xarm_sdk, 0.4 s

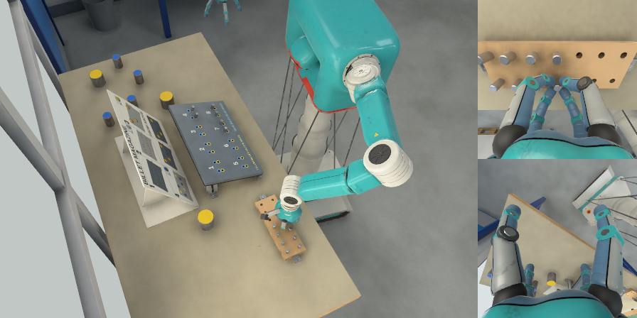R 322 -399 215, 0 0 -100, 0 100 0, 126, tips 0 -73 123, 72 0 123, 0 72 123, -72 0 123. L 324 493 41, 0 0 -100, 82 -58 0, 12, tips 0 13 123, 13 0 123, 0 -12 123, -13 0 123. Base. Camera 625 998 1303, -14 -52 -84, -97 26 0
right.set_servo_cartesian([322.2, -398.8, 215.0, 180.0, -0.1, -180.0])
right.set_gripper_position(850)
right.move_thumb(0.0, -72.6, 123.2)
right.move_index(72.4, 0.0, 123.3)
right.move_middle(0.0, 72.4, 123.3)
right.move_ring(-72.4, 0.0, 123.3)
left.set_servo_cartesian([324.2, 493.2, 41.4, -179.9, 0.2, 54.9])
left.set_gripper_position(78)
left.move_thumb(0.0, 12.7, 123.1)
left.move_index(13.1, 0.0, 122.9)
left.move_middle(0.0, -12.2, 123.3)
left.move_ring(-13.4, 0.0, 123.0)
base.move(0.0, 0.0, 0.0)

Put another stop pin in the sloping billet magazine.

right.set_servo_cartesian([322.1, -398.7, 215.3, 180.0, 0.0, -180.0])
left.set_servo_cartesian([324.0, 493.4, 46.4, -179.9, 0.1, 54.8])
left.set_gripper_position(0)
left.move_thumb(0.0, 7.9, 121.3)
left.move_index(6.3, 0.0, 120.9)
left.move_middle(0.0, -4.1, 120.5)
left.move_ring(-6.6, 0.0, 121.0)
